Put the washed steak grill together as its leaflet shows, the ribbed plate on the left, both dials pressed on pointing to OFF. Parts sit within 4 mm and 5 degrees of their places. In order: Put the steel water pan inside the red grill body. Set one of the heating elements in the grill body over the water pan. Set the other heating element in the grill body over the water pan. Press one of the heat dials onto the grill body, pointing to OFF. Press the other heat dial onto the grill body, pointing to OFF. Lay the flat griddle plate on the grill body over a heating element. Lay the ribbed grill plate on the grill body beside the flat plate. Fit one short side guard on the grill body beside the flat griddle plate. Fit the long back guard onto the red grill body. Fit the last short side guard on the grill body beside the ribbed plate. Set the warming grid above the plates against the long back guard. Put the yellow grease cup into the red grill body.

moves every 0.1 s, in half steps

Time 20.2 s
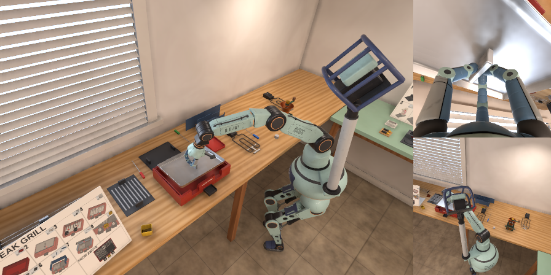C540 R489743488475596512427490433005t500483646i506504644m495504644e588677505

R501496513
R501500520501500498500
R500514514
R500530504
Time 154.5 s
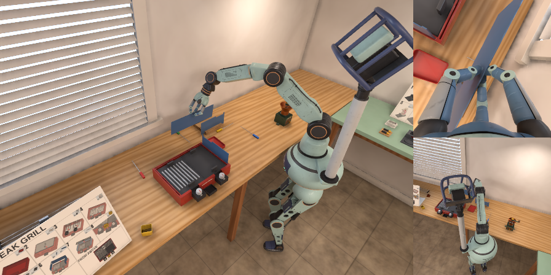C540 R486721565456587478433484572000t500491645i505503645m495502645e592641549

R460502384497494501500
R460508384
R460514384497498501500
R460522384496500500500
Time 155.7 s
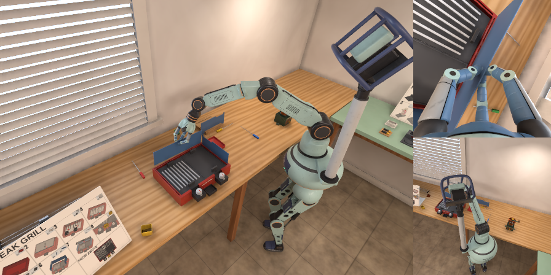C540 R470733516457586474432489573000t500491645i504503645m495502645e580651528

R502500501
R498506499499498502500
R497514498500496500500
R498518499498498499500
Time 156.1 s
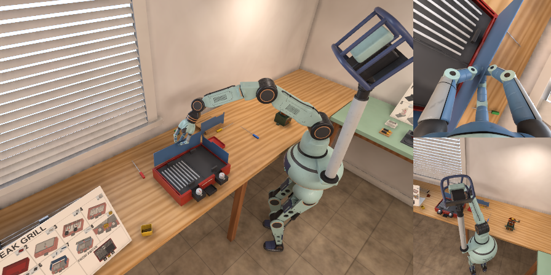C540 R470735516458586473431489572000t500491645i504503645m495502645e579653529

R500516500
R502510501500500500500
R503502502
R506500506
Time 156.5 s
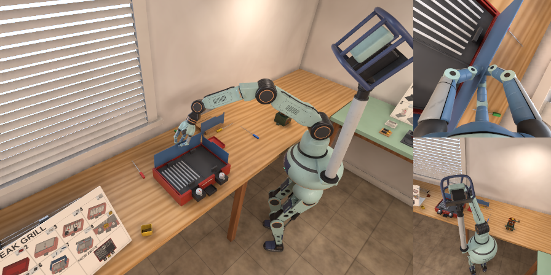C540 R470737516458586473431489572000t500491645i504503645m495502645e579654529

R507500507
R505504503502500497500
R498508499505500496500
R495510497505500496500
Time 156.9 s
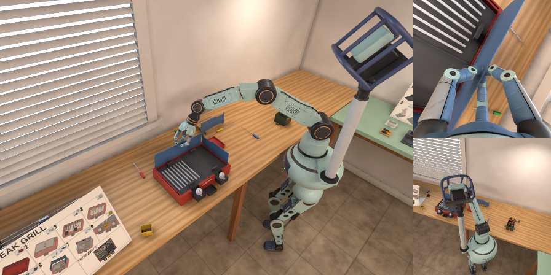C540 R470739516459588475431489572000t500491645i504503645m495502645e578654529

R495510497502500497500
R498512496
R499512497
hold
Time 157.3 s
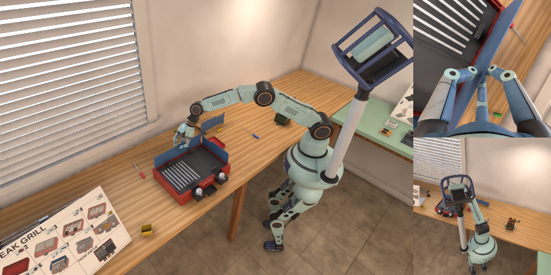C540 R470741516460588475431489572000t500491645i505503645m495503645e577656528

hold
R500498500
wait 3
R500500500t500519489i477486481m523487481
R500502500t500503499i496497498m505497498
Rt500498500i502501500m498501500
Rt500497500i504502500m496501500
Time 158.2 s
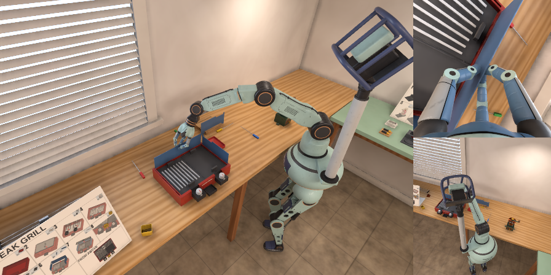C540 R470741516460588475431489572001t500489646i506505646m494504646e577656528

Rt500493499i509504499m490504499
Rt500487500i512506500m488506500
R500500500t500489501m489506501
Rt500496501m494504501
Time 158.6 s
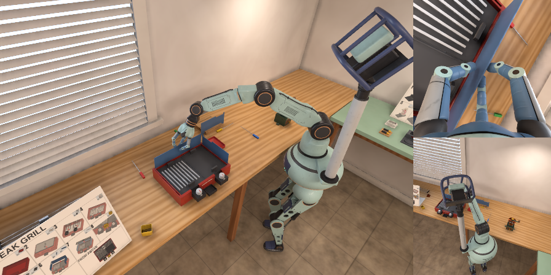C540 R470741516460588475431489572025t500477646i517510646m483509646e577657528

Ri503501501
Rt500502500m500501500
hold
hold
R500492500i499500500
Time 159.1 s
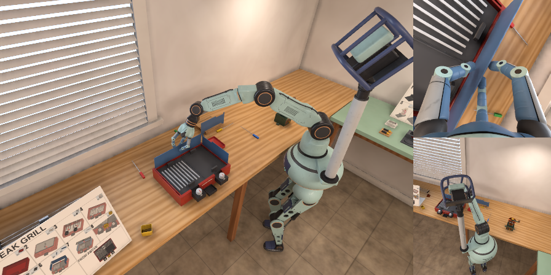C540 R470741516460588475431489572028t500478646i520511647m481511646e577657528

R500476500
R502460501
R503452507502502501500
R512454522508502503500
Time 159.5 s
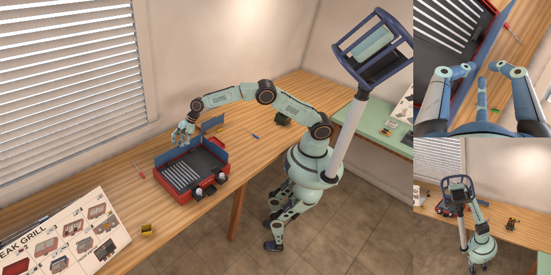C540 R470734516460588476431488572028t500478646i519511647m481511646e579653528

R528460549517506504500
R542470575521508504500
R551480595522508502500
R554492604522508500500
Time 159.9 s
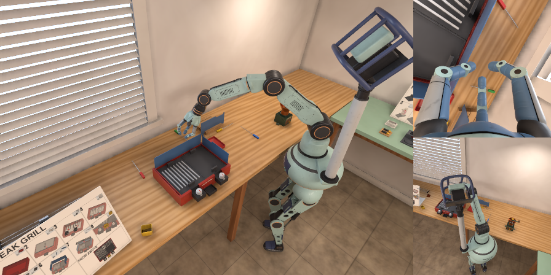C540 R478727532456589490435476573028t500478646i519511647m481511646e587641531

R556502605520506494500
R555510602518506490500
R555516602515506491500
R554520604512504489500
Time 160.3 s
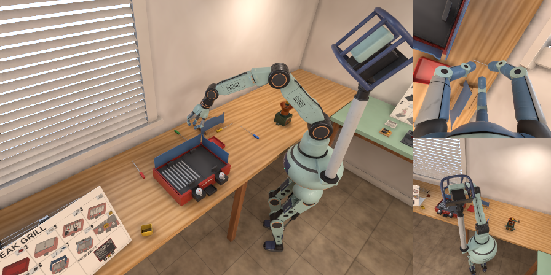C540 R490729555460591504437470572028t500478646i519511647m481511646e594635537

R557522603511504486500
R557522603511504486500
R557520601512504481500
R557516601510506473500
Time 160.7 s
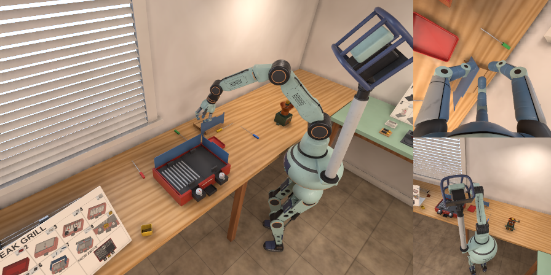C540 R503733578470595512436471571028t500478646i519511647m481511646e596635545

R557514601508506462500
R554516597507506452500
R544518583505506448500
R534522562503506454500
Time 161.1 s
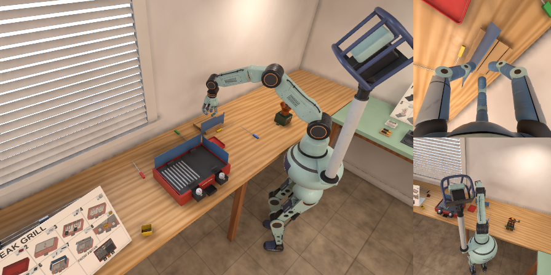C540 R516737599502599517432489572028t500478646i519511647m481511646e589646554

R523530541502504468500
R515530521501502479500
R506516509
hold
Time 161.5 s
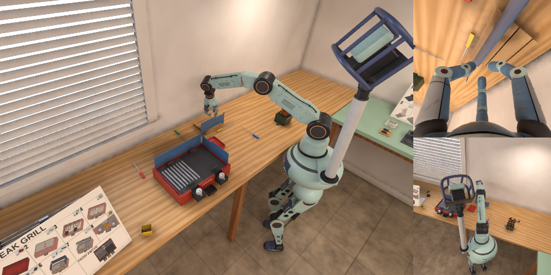C540 R520742605519597517432500574028t500478646i519511647m481511646e584658558

hold
hold
hold
R500502500
R498502499
